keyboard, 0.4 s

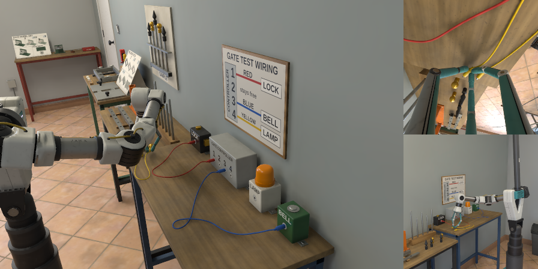R -292 690 1463, -4 96 27, -99 0 -15, 6, tips 0 -13 199, 5 5 197, -6 6 198. Base. Camera 720, -3 39 92, 100 7 0

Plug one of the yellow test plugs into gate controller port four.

> r5 x6 index -2 2 0 middle 6 2 -2
